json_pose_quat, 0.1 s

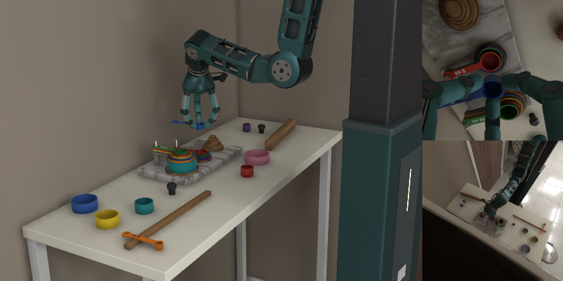R 444 -10 134, 0 1 -100, -74 67 1, 25, tips 0 -22 152, 18 10 151, -18 10 152. Base. Camera -588 1151 590, 62 -72 -31, -77 -64 -3
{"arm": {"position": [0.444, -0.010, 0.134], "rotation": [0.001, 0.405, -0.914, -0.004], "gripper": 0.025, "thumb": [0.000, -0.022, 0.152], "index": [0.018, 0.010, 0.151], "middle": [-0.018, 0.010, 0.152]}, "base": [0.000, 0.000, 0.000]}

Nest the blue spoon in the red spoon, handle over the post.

{"arm": {"position": [0.447, -0.013, 0.134], "rotation": [-0.001, 0.404, -0.915, 0.000], "gripper": 0.010, "thumb": [0.000, -0.015, 0.149], "index": [0.009, 0.005, 0.147], "middle": [-0.008, 0.005, 0.148]}}
